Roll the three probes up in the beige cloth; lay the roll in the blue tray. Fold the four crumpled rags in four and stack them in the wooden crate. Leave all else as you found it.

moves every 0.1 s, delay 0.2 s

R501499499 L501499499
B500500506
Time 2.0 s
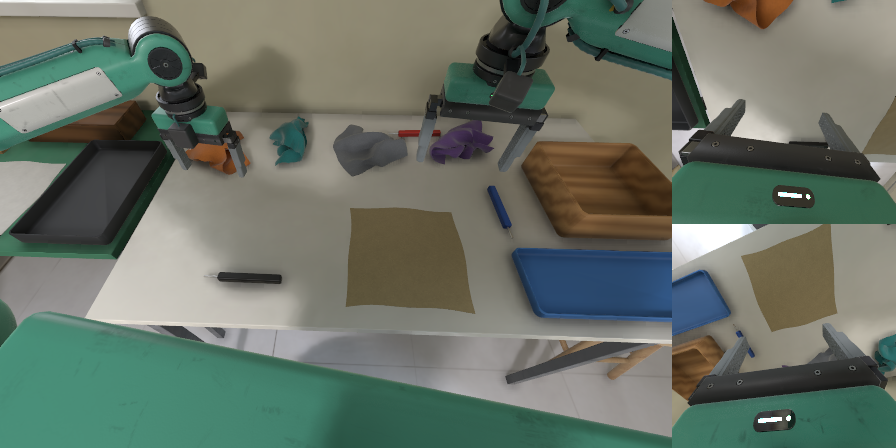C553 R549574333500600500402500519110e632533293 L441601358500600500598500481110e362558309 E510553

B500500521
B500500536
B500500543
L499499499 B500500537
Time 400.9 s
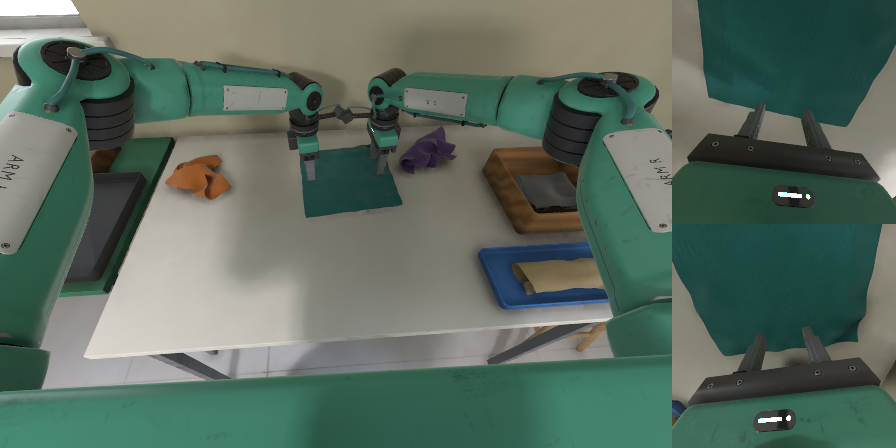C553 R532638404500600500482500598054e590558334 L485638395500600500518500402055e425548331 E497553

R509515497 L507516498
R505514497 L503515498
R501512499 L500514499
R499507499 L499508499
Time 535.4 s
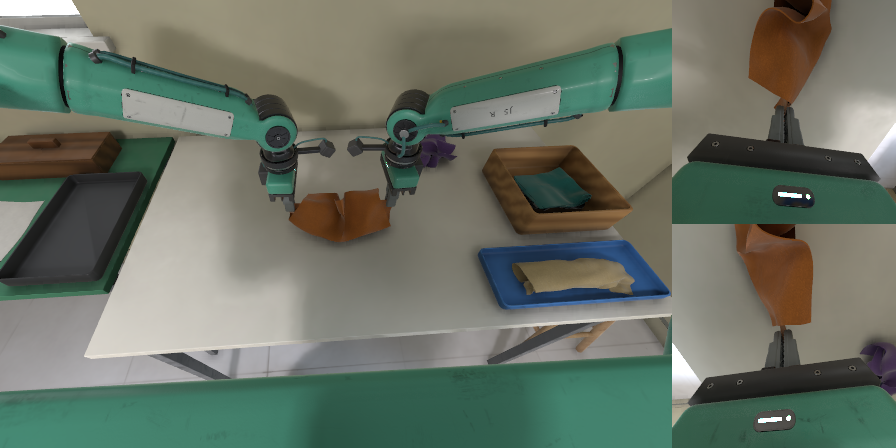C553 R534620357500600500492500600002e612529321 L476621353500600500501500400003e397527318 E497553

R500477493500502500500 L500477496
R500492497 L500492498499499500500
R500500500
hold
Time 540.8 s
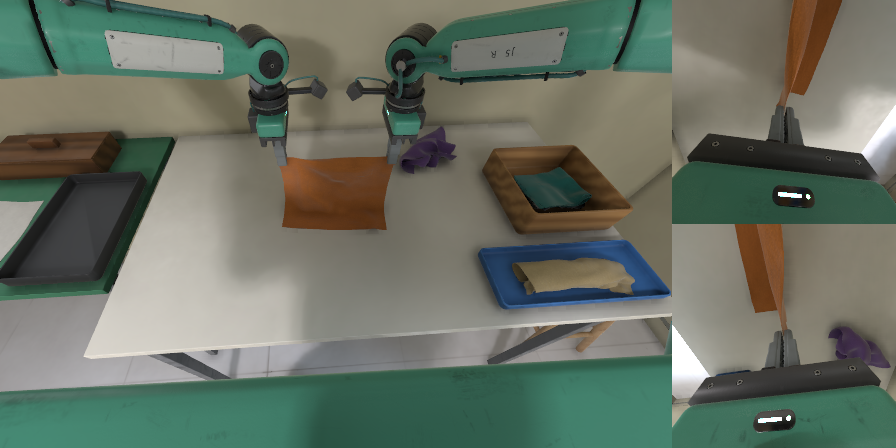C553 R533611378500600500495500600002e604529325 L473612375500600499504499400003e401528320 E497553

R497525529 L497525529
R497523529 L497523529
R497521529 L497521529
R497521528 L497520528e522523511
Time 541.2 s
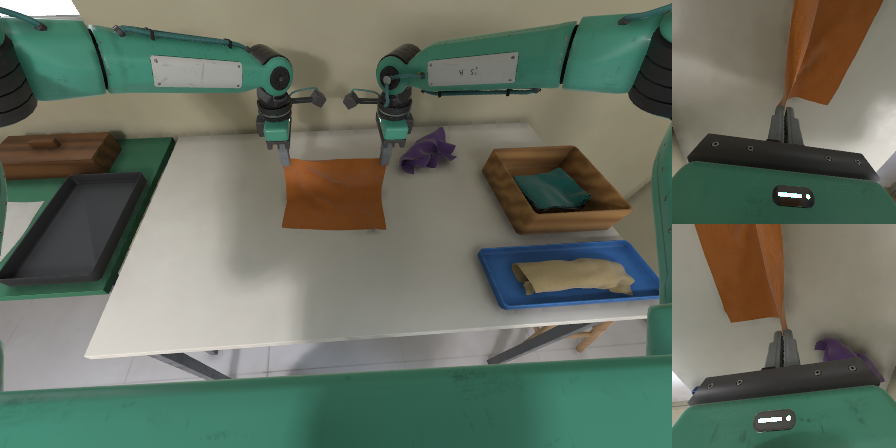C553 R532621389500600500495500600002e596538330 L472622386500600499504499400003e408538325 E497553

R497520527 L496519528e523523510
R497518526 L497518527e523523508
R497517525 L498517524
R498516521 L498515521
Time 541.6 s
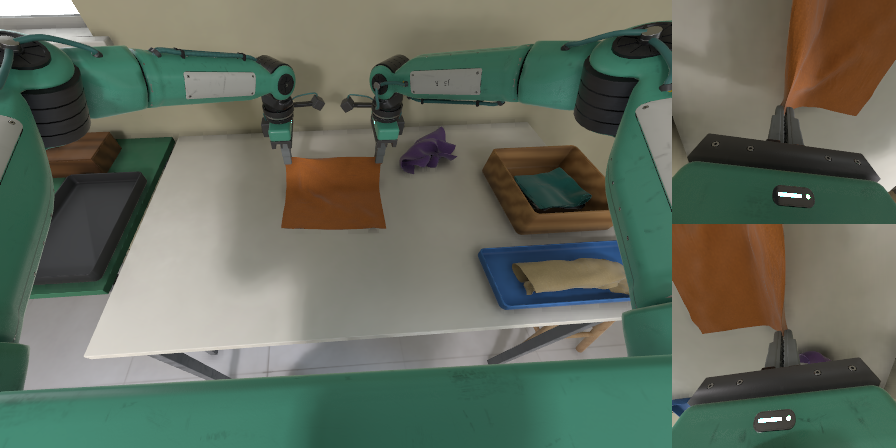C553 R531631403500600500495500600002e587547334 L471632400501600499504499400003e416547329 E497553

R499514518 L498514518
R499512516 L498512516
R499510513 L499510513
R499506507 L499505507
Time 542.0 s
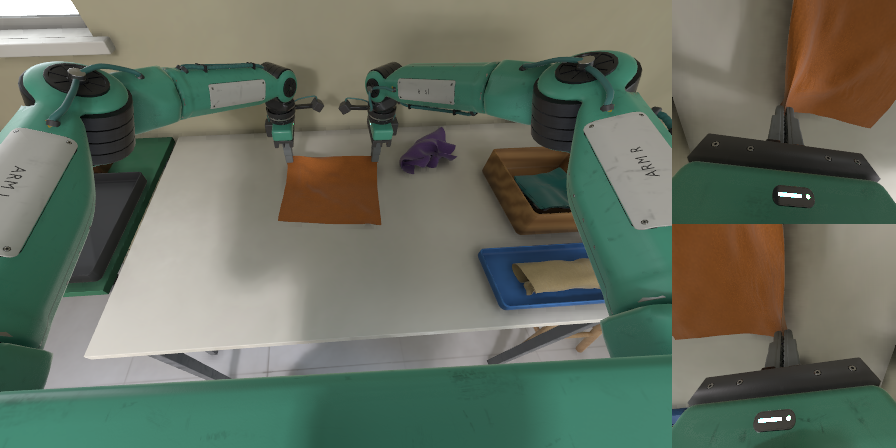C553 R530638412500600500495500600002e579555337 L470639409501600499504499400003e424556331 E497553

L500501501501500501500
hold
hold
hold
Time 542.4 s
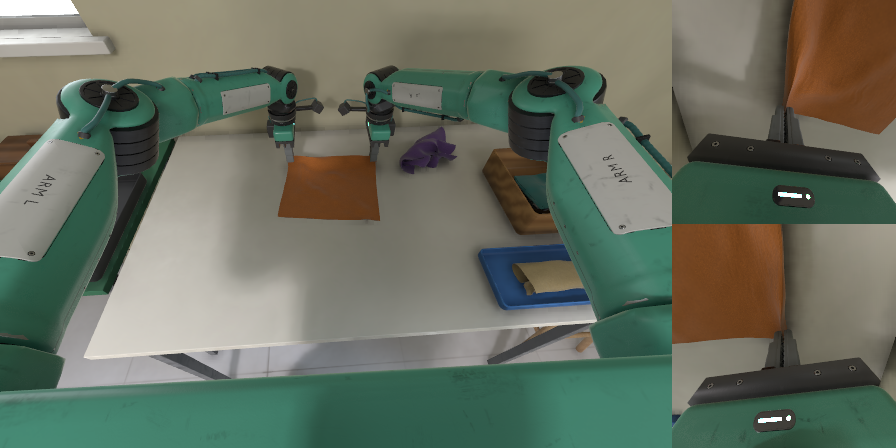C553 R530640414500600500495500600002e576557337 L470641411500600500504500400003e427558331 E497553

hold
R500494500 L500494500
R500488501 L500489501
R500485502 L499485502
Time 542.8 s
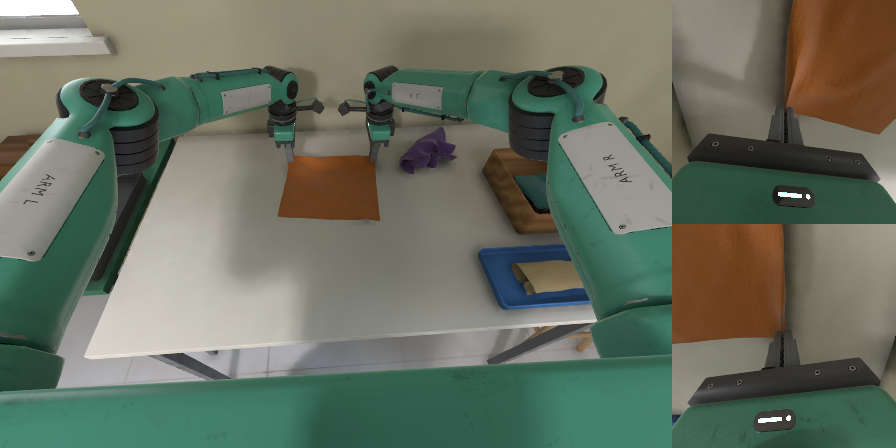C553 R530639414500600500495500600002e576557337 L470640411500600500504500400003e427558331 E497553

R500487502 L499487502
R500492501 L500492501
L500497499
R500499499
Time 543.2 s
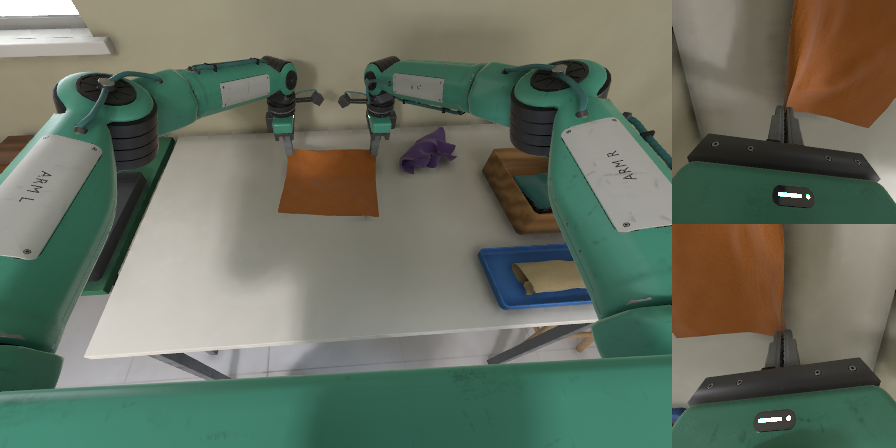C553 R530634416500600500495500600002e576555337 L470635413500600500504500400003e428556332 E497553

hold
hold
hold
L499499498
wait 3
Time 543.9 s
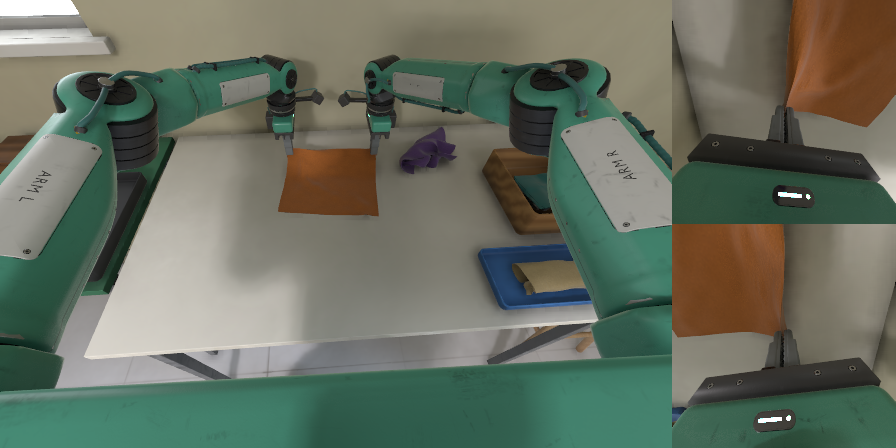C553 R530635416500600500495500600002e576555337 L470635413500600500504500400003e427556332 E497553

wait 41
R500498499500500500512 L500499498500500500512
R500498500500500500528 L500499499500500500528
R500499500 L499499500
R500499500500501500540 L499498500500500500512
R500495500 L500495499
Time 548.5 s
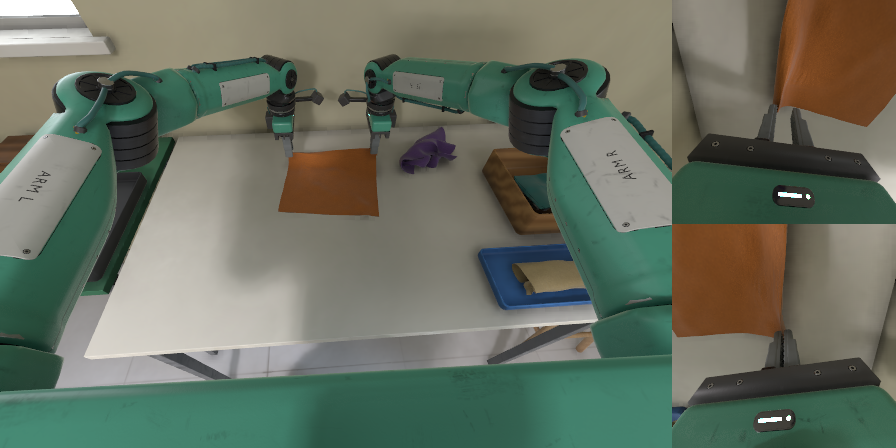C553 R530634416500600500495500600002e575555337 L470635413500600500504500400031e428557332 E497553

R500492499500500500540 L500491499500500500512
R500490499500500500520 L500489499
R500490499 L500490498
L500494498
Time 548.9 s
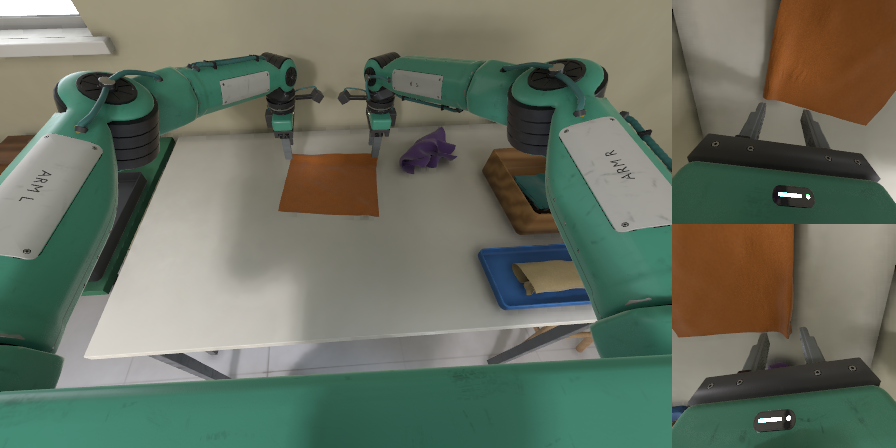C553 R530633416500600500495500600054e575554337 L470633413500600499504499400054e428555332 E497553

hold
R501499498
hold
R500499496 L500499497
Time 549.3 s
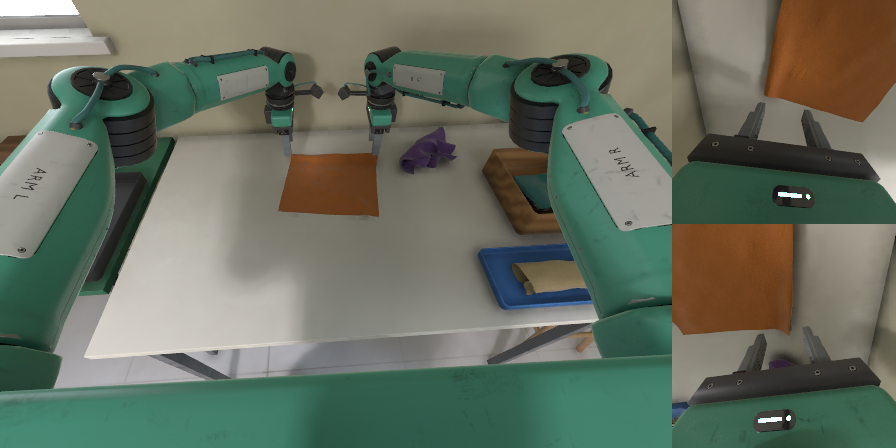C553 R530631416500600500496500600054e575554337 L470632413500600499504500400054e428555331 E497553

R496502486500502500500 L503502490501502500500e498496500
R493506474500504500500 L506506482501504500500
R491507468500505500500 L508507478500505500500
R491507467500505500500e511492498 L509508478500505499500
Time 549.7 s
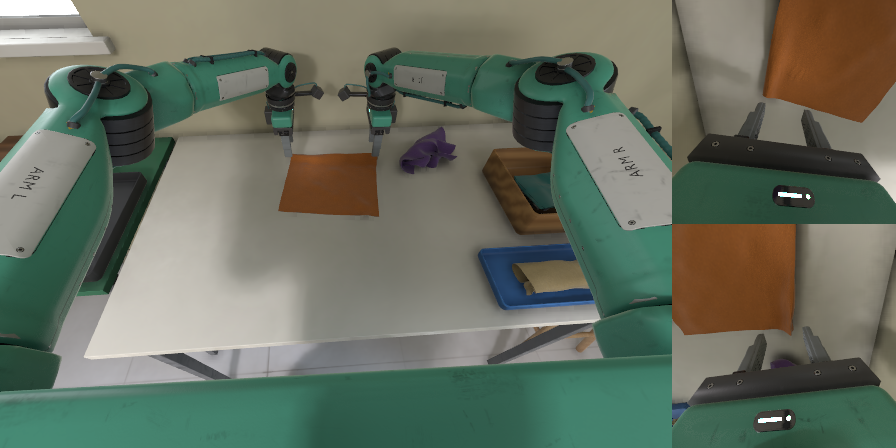C553 R529632411500600500498500600054e579552336 L471633410500600500501500400054e425552331 E497553

R490507468500505500500 L508508479500505500500
R491507470500505500500 L507508480500505500500
R495504480 L504504486
L502501494
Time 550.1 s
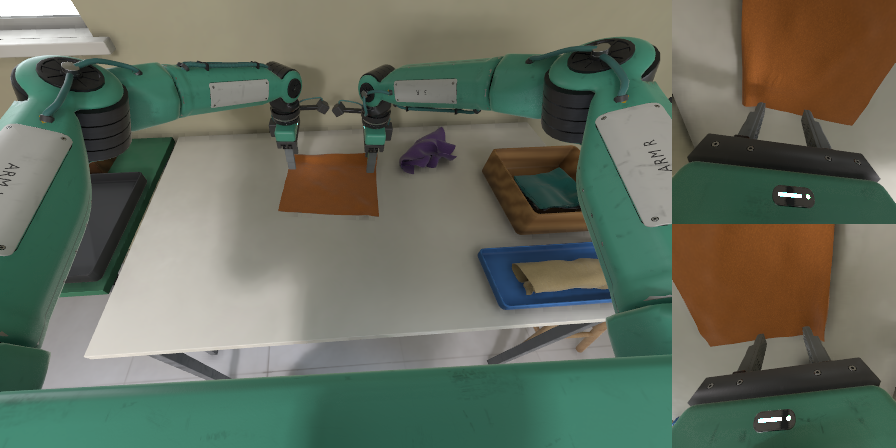C553 R525636398500600500506500600054e585547335 L474637401500600500494500400054e420551330 E497553

R499499499
hold
hold
hold
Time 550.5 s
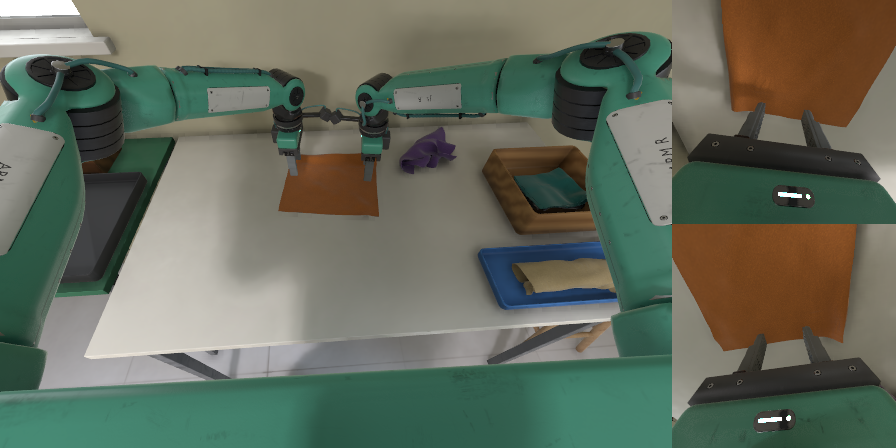C553 R524636397500600500507500600054e585547335 L475637400500600500493500400054e419551330 E497553

R500506499 L500506499
R500515499 L499513499
R500520499 L499518499
R500518500 L499516499e507511502
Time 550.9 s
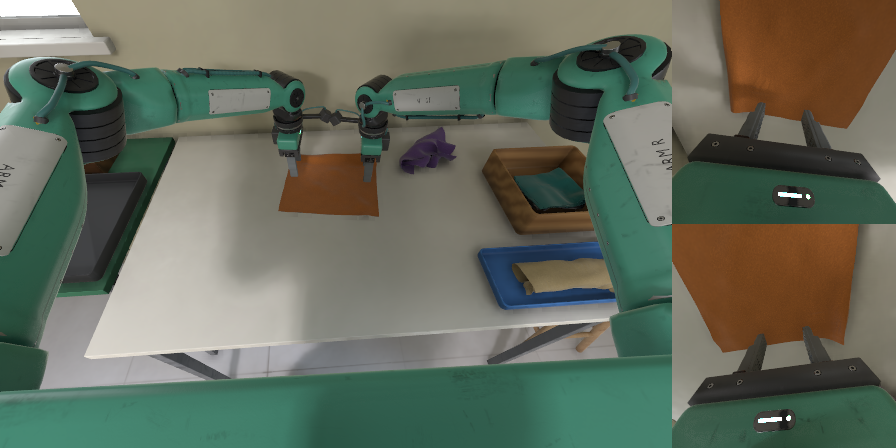C553 R524641397500600500507500600054e585549335 L475641400500600500493500400054e419553330 E497553

R500514499 L500515498e509510503
R500510498 L501512499
L500507499
L499504499
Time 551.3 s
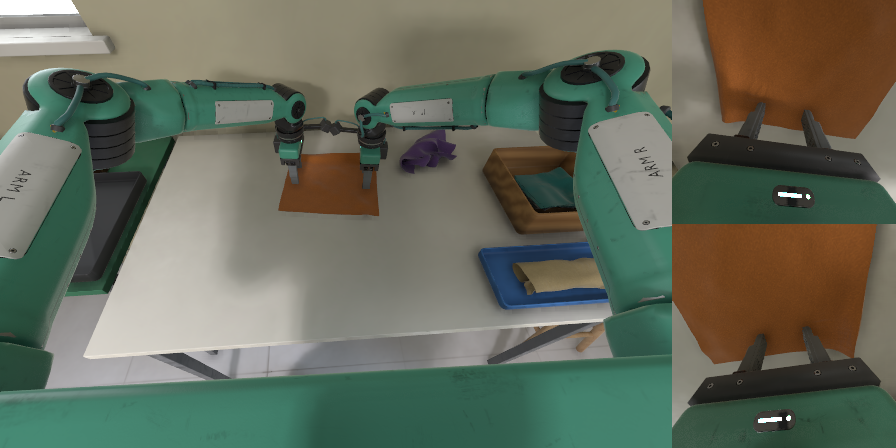C553 R524645397500600500507500600054e584552336 L475646400500600500493500400055e421556331 E497553

R500505499
R500505499499500500493 L499504499500500500493
hold
hold
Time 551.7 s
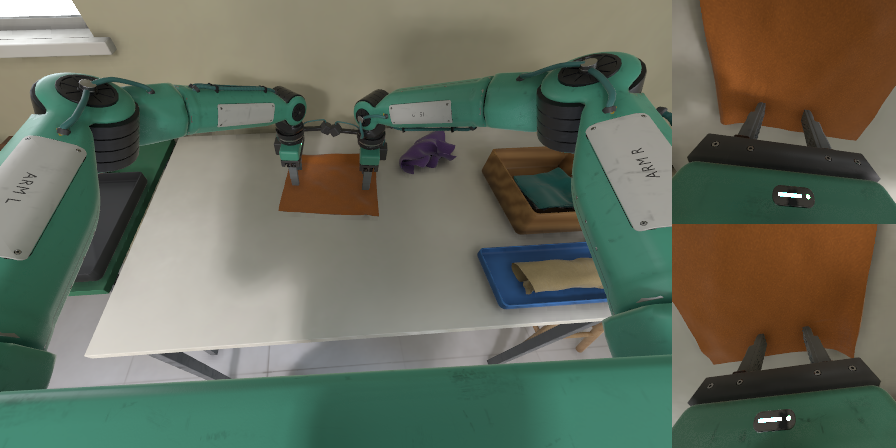C553 R524645398500600500507500600047e583553337 L475646400500600500493500400048e421556332 E497553

hold
R500505498500500500495 L499504500500500500495
hold
R500505498499500501494 L500504499500500500494
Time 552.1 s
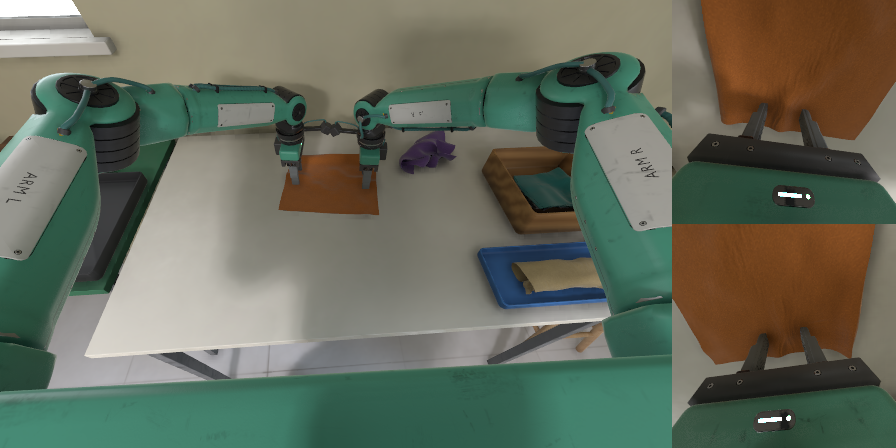C553 R524645398500600501507499600043e583553336 L475646401500600500493500400043e421557332 E497553

hold
R501505499500500500493 L499504499500500500493
hold
R501505498499500500495 L499504499500500500494
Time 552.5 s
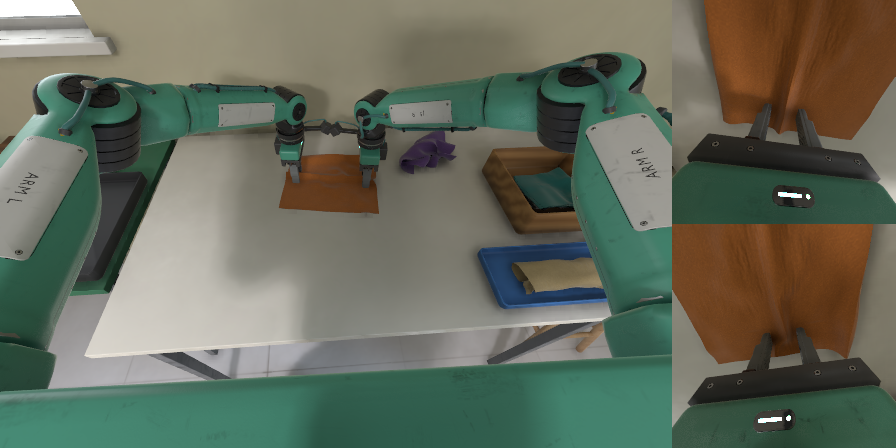C553 R524645398500600501507499600030e584553336 L475646401500600500493500400030e422557332 E497553

hold
R501505499500500500493 L500504498500500500495
hold
R500505498499500500494 L500504499500500500493
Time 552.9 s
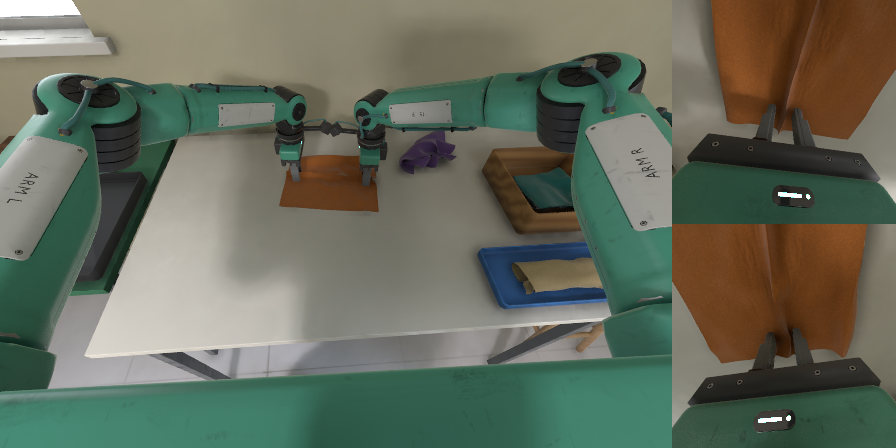C553 R524645398500600501506499600019e584553336 L475646401500600500493500400020e422557332 E497553

hold
R500505499500500500495 L499504499500500500495
hold
R501505498499500501495 L499504499500500500495
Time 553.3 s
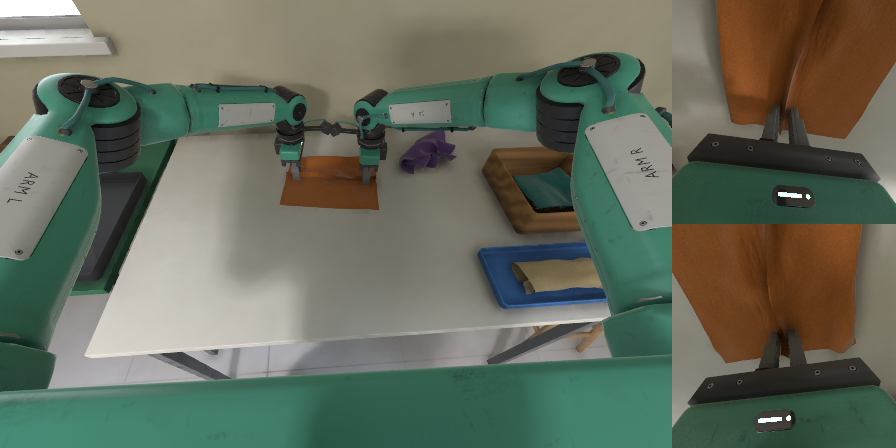C553 R524645398500600501506499600008e583553337 L475646401500600500493500400009e422557332 E497553

L499503499
R501504499
hold
hold
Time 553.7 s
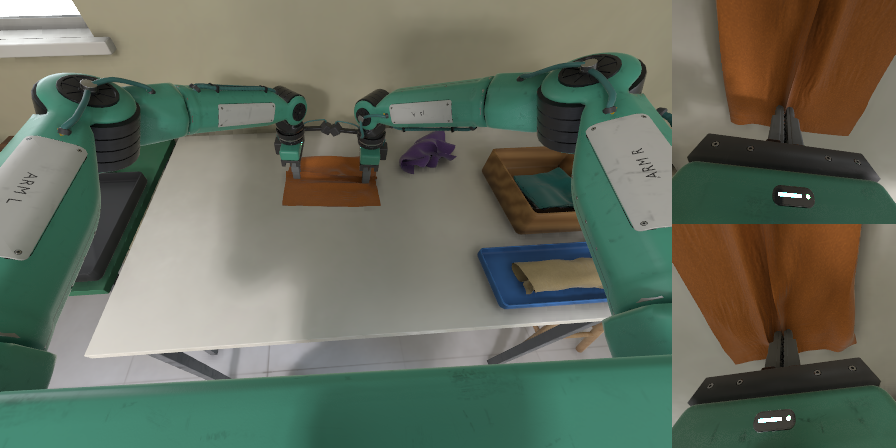C553 R524645397500600500506500600002e584553336 L475646401500600500493500400002e421556331 E497553

R501504499500500500490
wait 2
R501492495 L500490493
R501480491500498500500 L500478487500498500500
R501470490 L500469485500497499500
R501468489500498500500 L501468484e490479496
R501470491500498500500 L501469487500498500500e495479497
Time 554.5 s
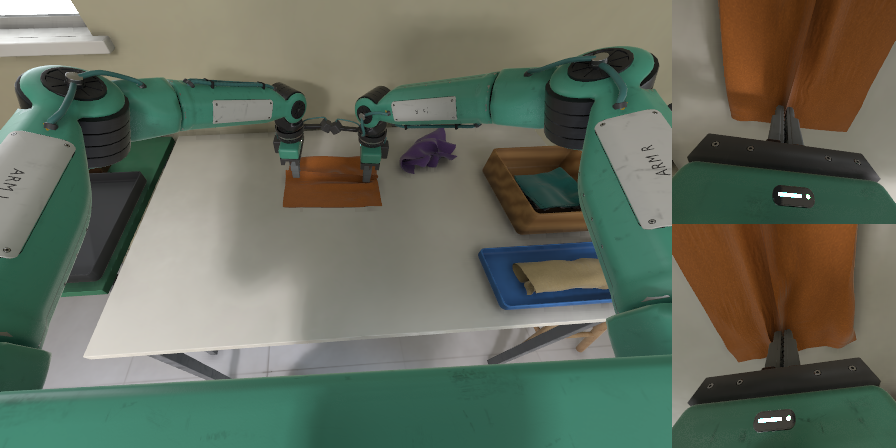C553 R524640395500600500505500600002e587548334 L475641397500600500495500400002e417550329 E497553

R501472494500497500500 L501471489500497500500
R501473495500497499500 L500473491
R500475495e500486497 L499475491500498500500
R499483496500499500500 L500483494
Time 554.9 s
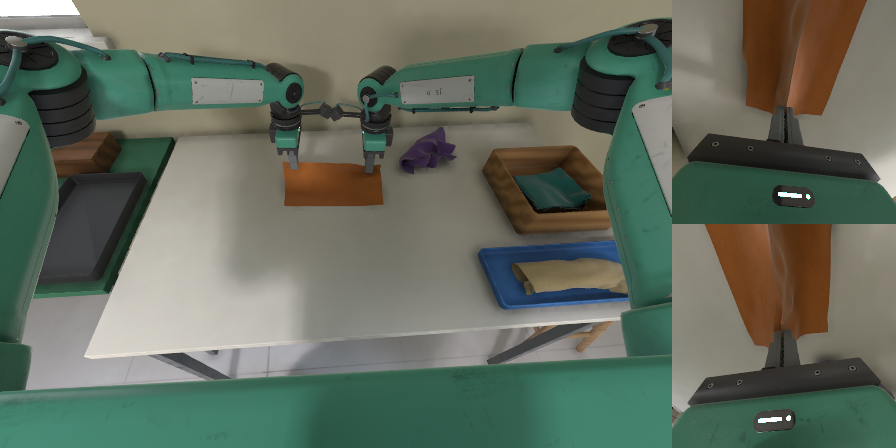C553 R525628392500600500501500600002e590541333 L475629392500600500499500400002e412542328 E497553

hold
L500500499499500500500
hold
hold
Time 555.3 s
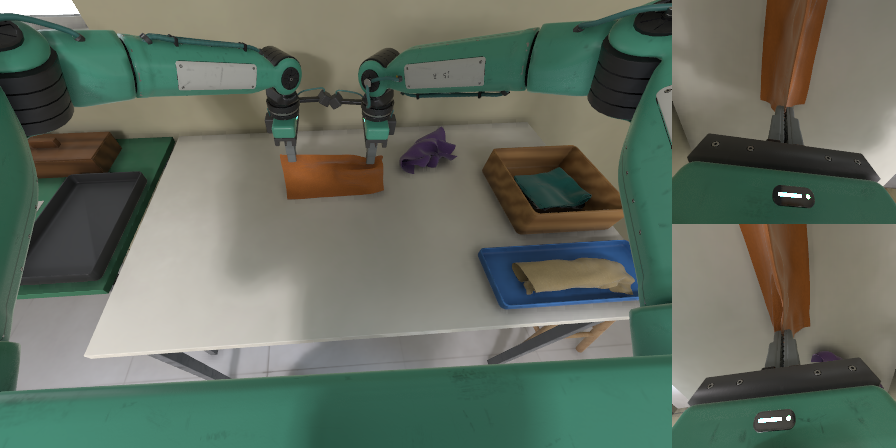C553 R524622391500600500500500600002e591538332 L475623391500600500500500400002e412539327 E497553

hold
hold
hold
R502487502500499500500 L501486500500499500500
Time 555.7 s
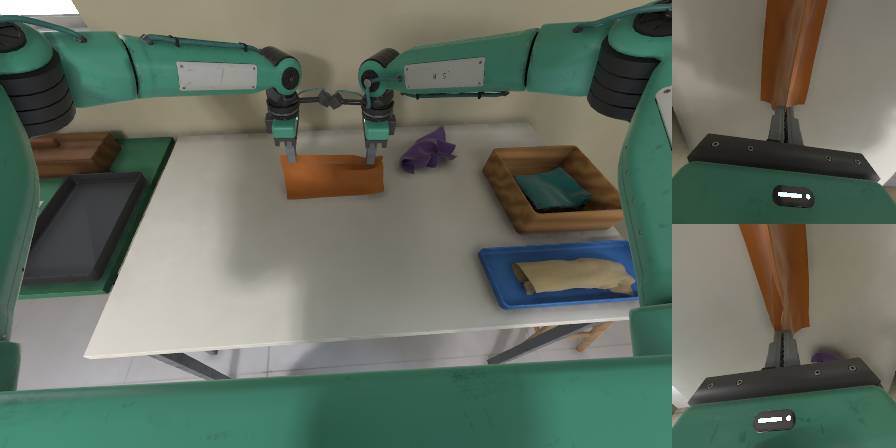C553 R524622391500600500500500600002e591538332 L475623391500600500500500400002e412539327 E497553

R503474505500497500500 L502474500500497500500e504487498
R503466506500497500500 L502467500501497500500
R503469504500497500500 L502469499500497500500
R502481503 L501481499
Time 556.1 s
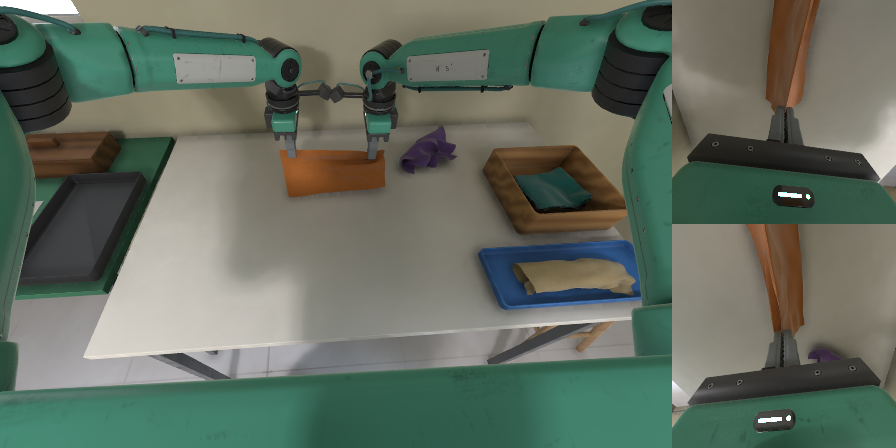C553 R525616393500600500497500600002e591534331 L476616391500600500503500400002e412534326 E497553

R500494501 L500493500
hold
hold
hold
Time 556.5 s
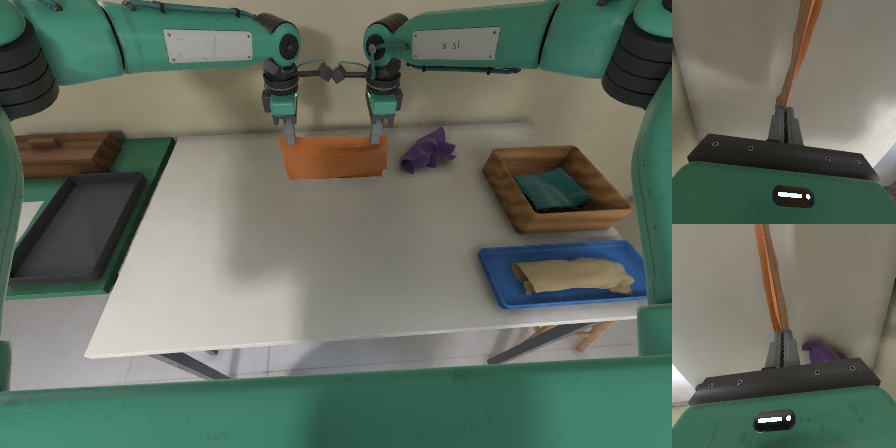C553 R526609394500600500496500600002e591533330 L476610391500600499505499400002e412533325 E497553

hold
hold
R500499499 L500499499
hold
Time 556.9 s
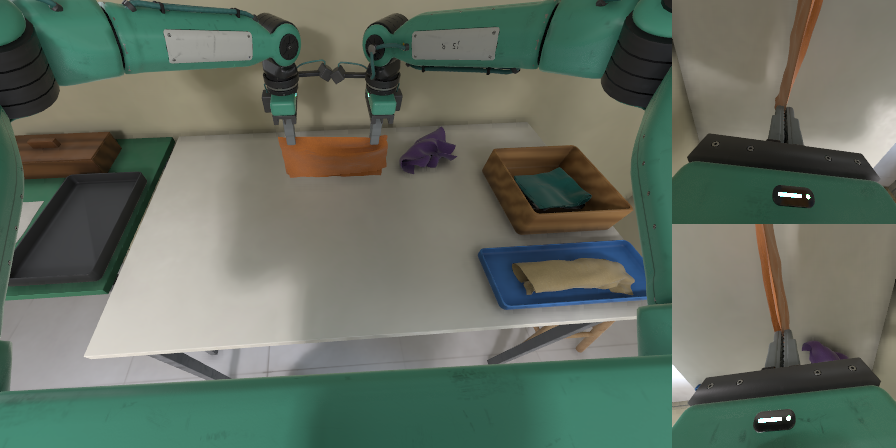C553 R526609394500600500496500600002e591533331 L476610391500600499504499400002e412533325 E497553

hold
hold
hold
hold
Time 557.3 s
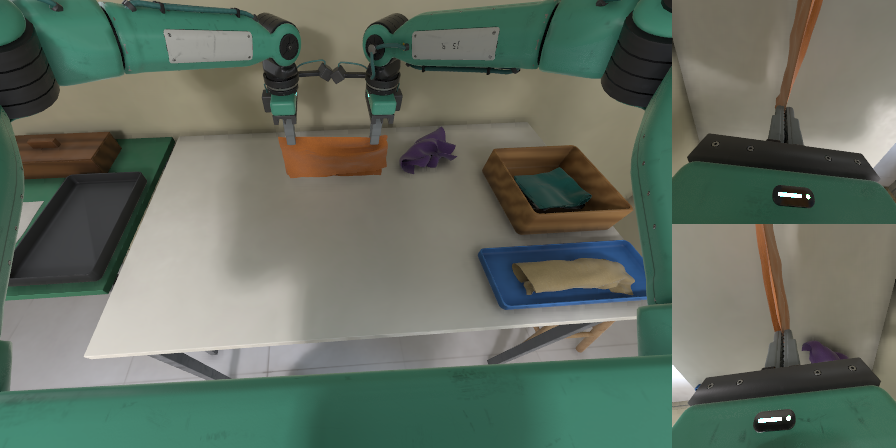C553 R526609394500600500496500600002e591533331 L476610391500600499504499400002e412533325 E497553

hold
hold
hold
hold
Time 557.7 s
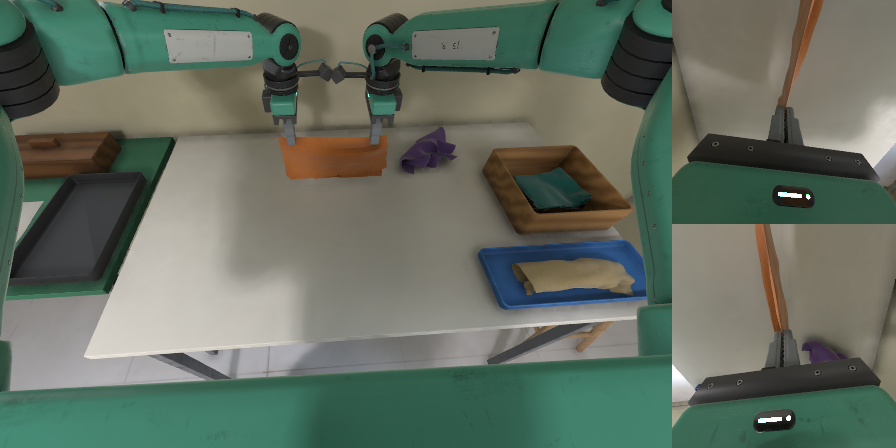C553 R526609394500600500496500600002e591533331 L476610391500600499504499400002e412533325 E497553

hold
hold
hold
hold
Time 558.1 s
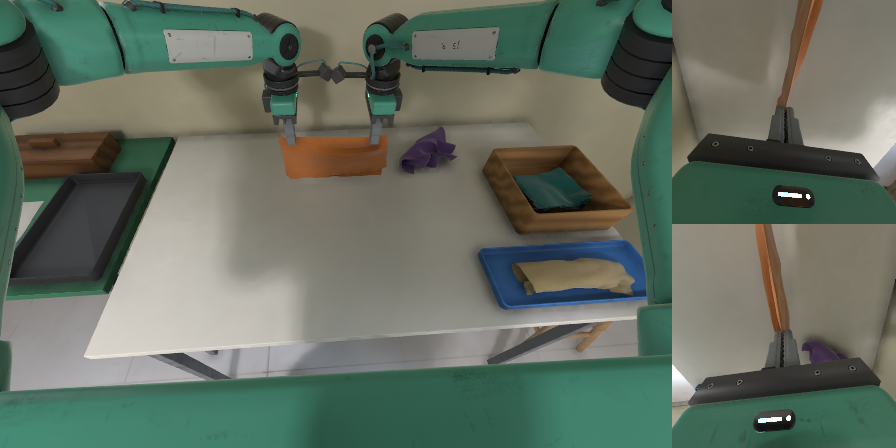C553 R526609394500600500496500600002e591533331 L476610391500600499504499400002e412533325 E497553

hold
hold
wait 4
R500506493 L500506493
R501513486 L500514487
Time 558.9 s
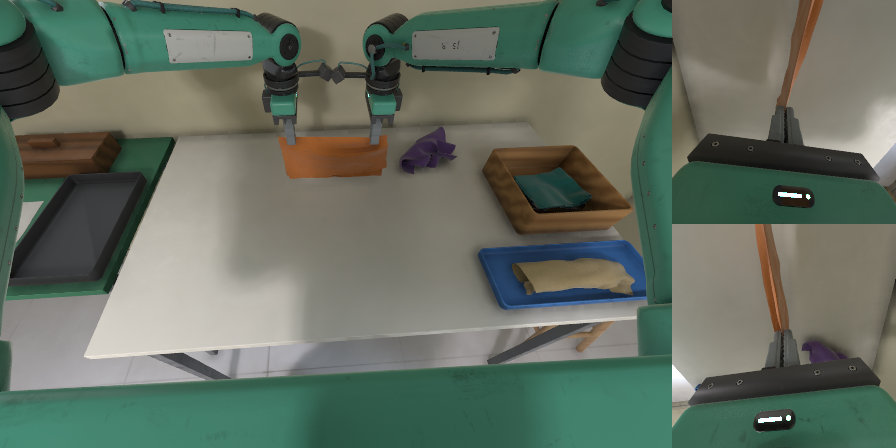C553 R526609394500600500496500600002e591533331 L476610391500600499504499400002e412533325 E497553

R501517482 L500518483
R501517482 L501517481e495503499
R501517479 L501516479
R501517477e505503499 L501516478
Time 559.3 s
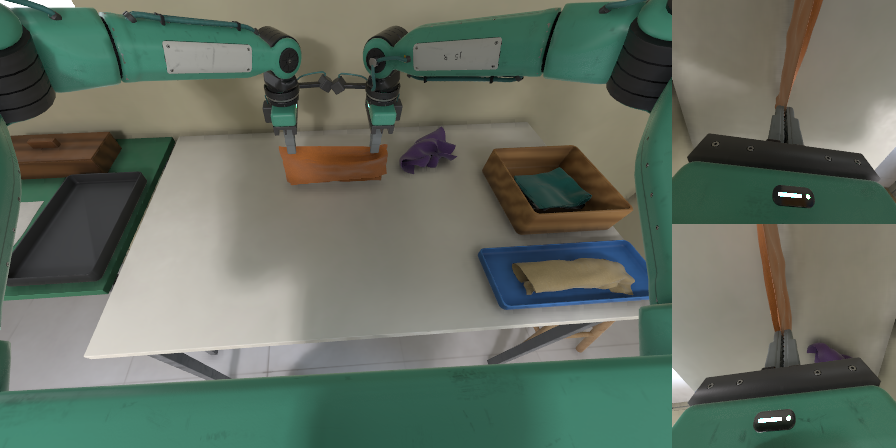C553 R526616388500600500496500600002e595534330 L476617385500600500504500400002e409534325 E497553

R501517475e505502499 L501518476
R502517474 L501518474
R502518474 L502518474
R501517474 L502517474
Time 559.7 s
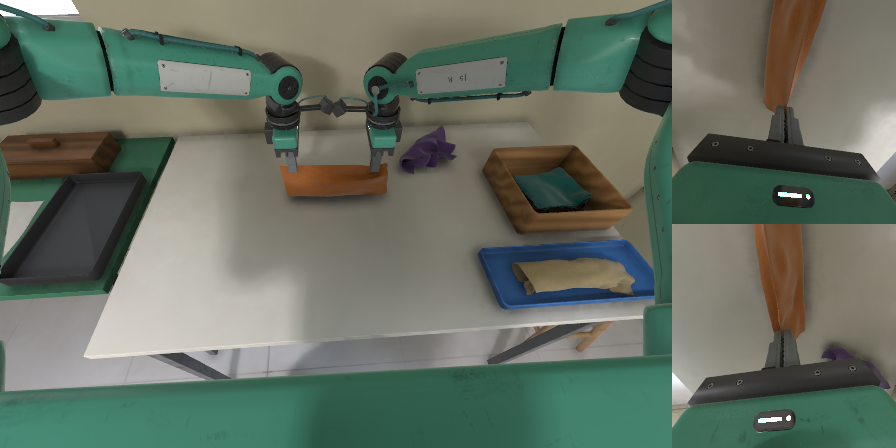C553 R526623379500600500496500600002e598535329 L477624377500600500504500400002e406534324 E497553

R501516475 L501516476e498503500
R501515476 L501516476
R501515477 L501515477
R501515477 L501515477
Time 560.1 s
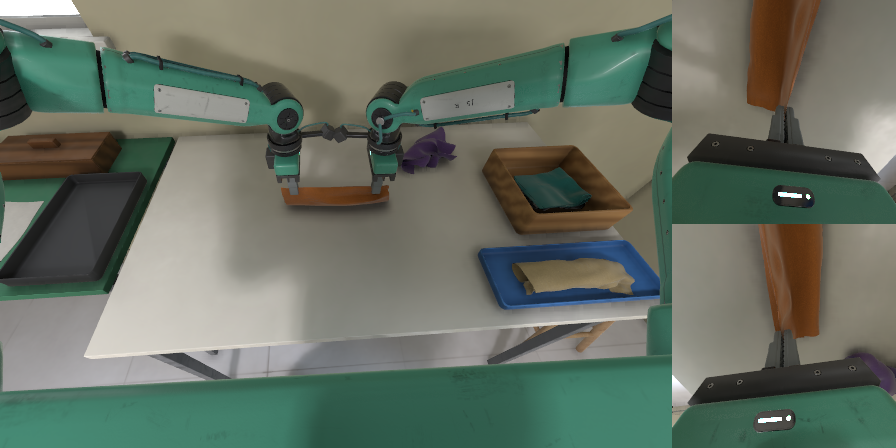C553 R527630369500600500496500600002e601536328 L477631367500600500504500400002e404535323 E497553

R501515477 L501515477
R501515476e501503501 L501516476e501504501
R502515474 L501517474
R502514474 L501516475
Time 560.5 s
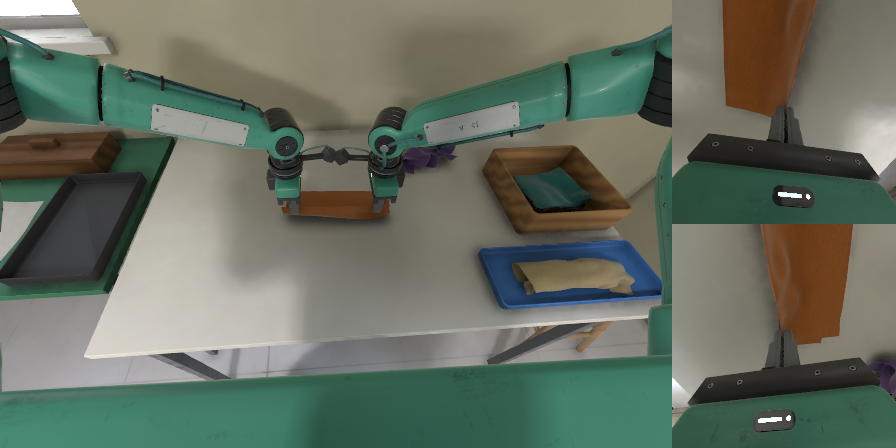C553 R527637360500600500496500600002e603538328 L478638357500600500504500400002e403537323 E497553

R501509483 L501510483
hold
hold
hold
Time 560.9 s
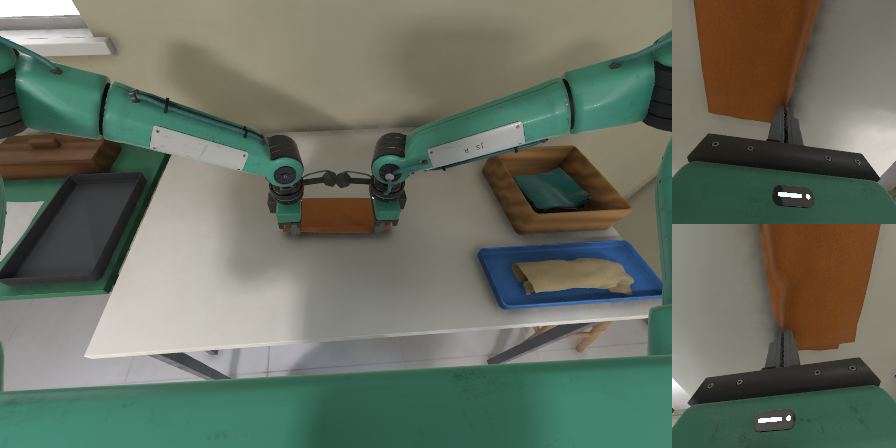C553 R528642352500600500496500600002e603539328 L478644349500600500504500400002e402538324 E497553

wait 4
L500499500
hold
hold
hold
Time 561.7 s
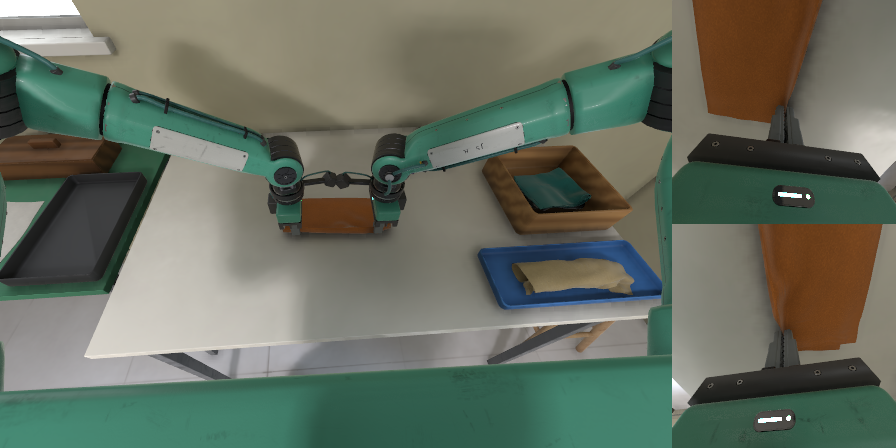C553 R528642352500600500496500600002e603539328 L478644349500600500504500400002e403538324 E497553

R500500495500500500513 L500500496501500500513
R500500492500500500524 L500500492500500500524
R500499491 L500499491
R500498493500500500512 L500499492500500500511
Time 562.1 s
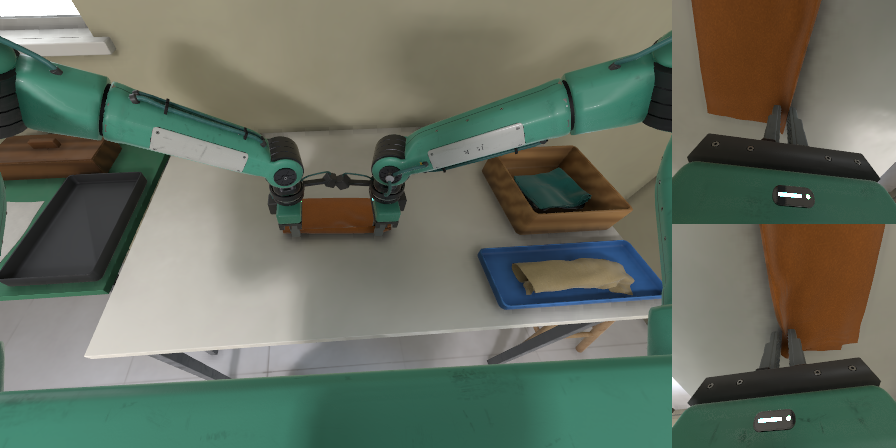C553 R528643350500600500496500600026e604539328 L478644347500600500504500400026e402538324 E497553

R501499493 L500499493
R501497493 L500497493500500500503
R500484493 L501484493e500489497
R500472494 L501472494
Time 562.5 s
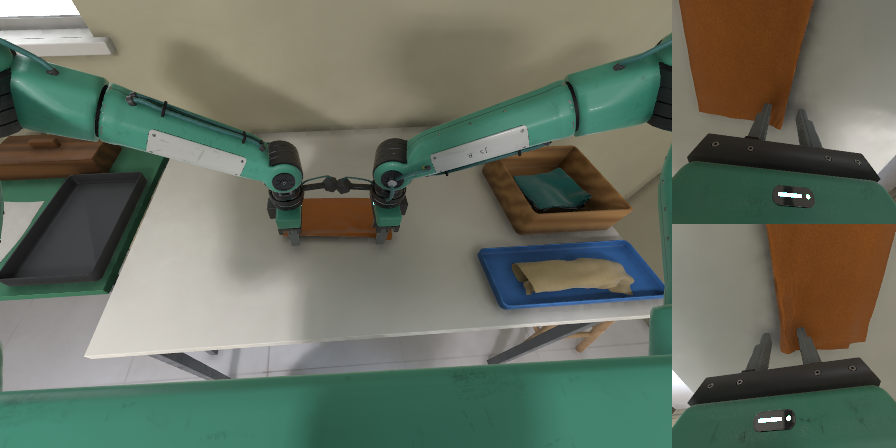C553 R528642347500600500495500600038e604538327 L478643345500600500504500400040e402537323 E497553

R500477496 L500477495
L500491497
hold
R500500500
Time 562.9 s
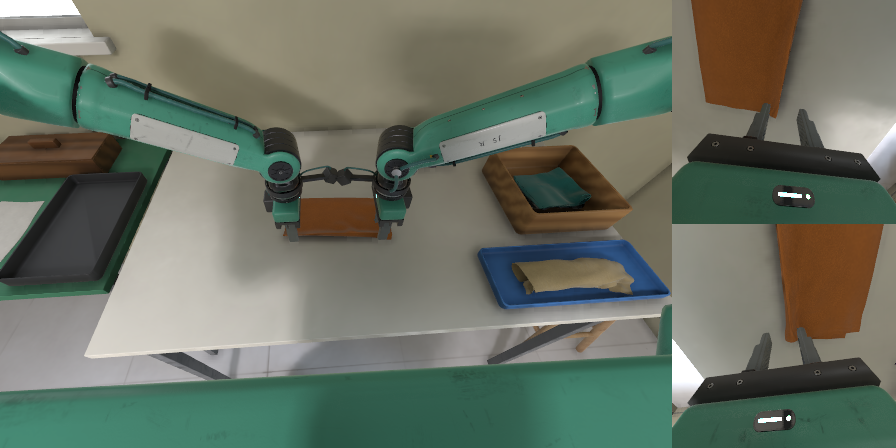C553 R528634346500600500496500600038e606534325 L478635344500600500504500400040e401532322 E497553

hold
hold
hold
R500499499 L500499499
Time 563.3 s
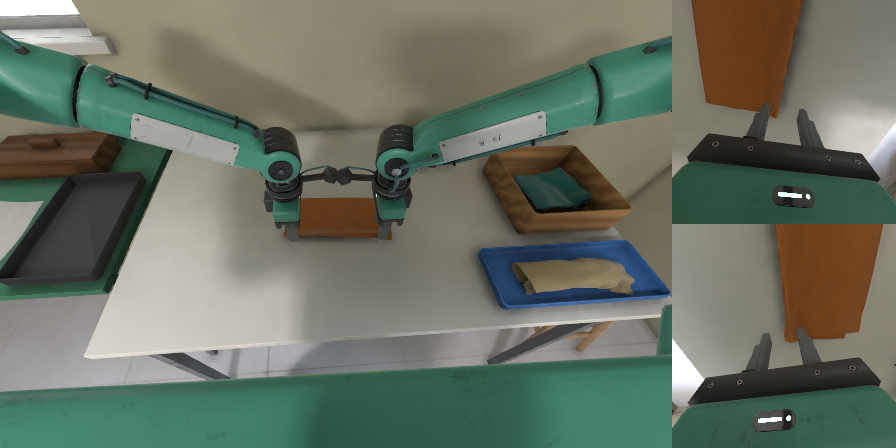C553 R528634346500600500495500600038e606534325 L478635344500600500504500400040e401532322 E497553

R500499499
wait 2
R497498501500507500505e494497502 L497494501501500496500
R493497504500513500508 L494490504501500491500
R490496505500516499500 L491488505501500488500
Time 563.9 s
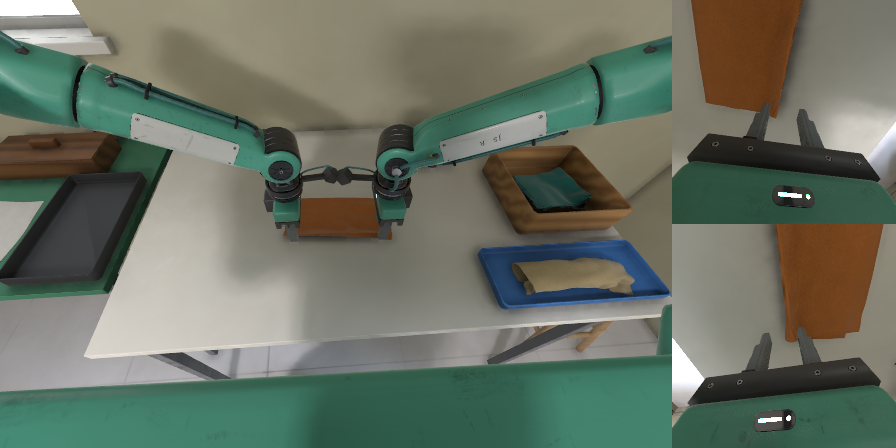C553 R528634346499600500499500600043e605533325 L478635344502600500504500400040e399532321 E497553

R491496505500517499504 L491489505501500488500
R492496505500517500500 L493488506501500488500
R493496505500516500503 L494488506501500488500
R492496505500516500500 L493488505500500488500
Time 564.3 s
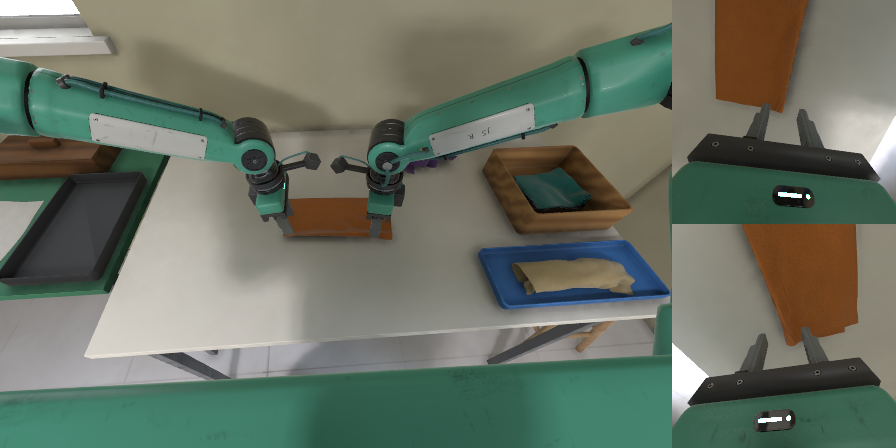C553 R524633349500600500526500596053e602532327 L475629347522598501504500400040e386535314 E497553

R492496504500516500503 L492488505500500488500e477510485
R492497505500516500500 L493488505501500488500e478511485
R492497505500517500504 L493487505501500488500e478513484
R492497505500517500500 L493488505501500488500
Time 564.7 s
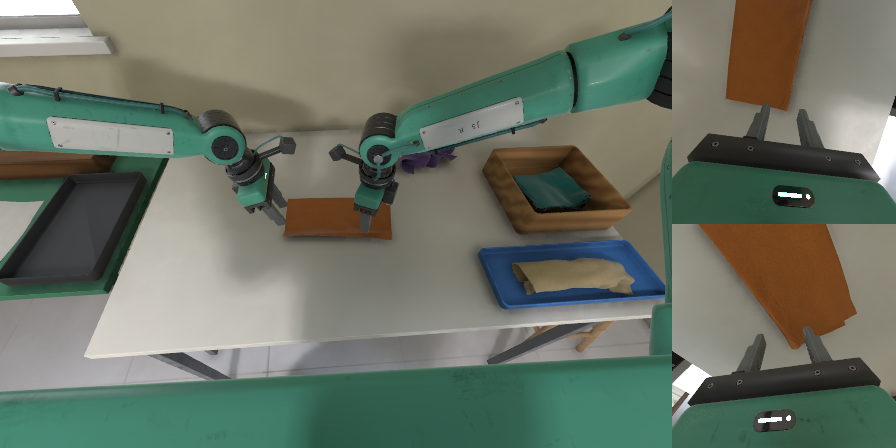C553 R521632352500600500546500589056e599532328 L472625349536593502504500400040e375539307 E497553

R492498505501516500503 L493487506501500489500
R491499505501517500500 L493487506501500489500
R490501505500519500503e486500505 L493487505501500488500
R489502506500519500500e484500505 L493487505501500488500
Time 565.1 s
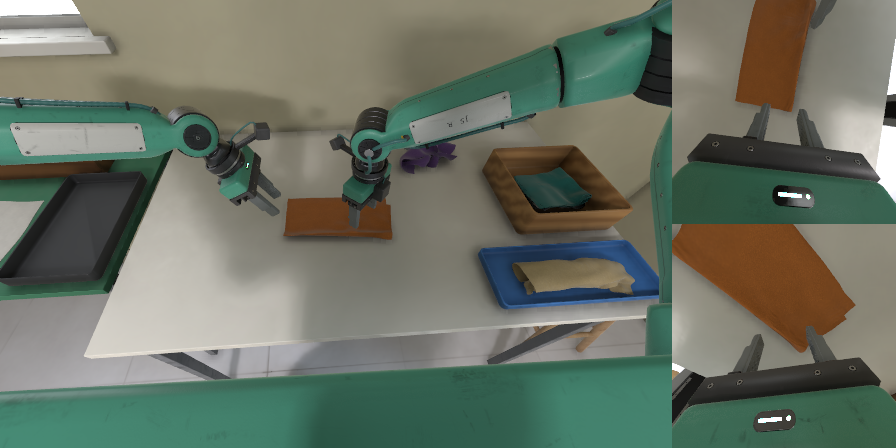C553 R517631354500600500566500575063e595531329 L469620352551586502504500400040e366545300 E497553

R489503506500519500503e485502505 L493487505500500488500
R490504506500519500500e486503505 L493487505500500488500
R490504505500519500504 L493487505501500489500
R490504505500519500500 L493487505501500489500
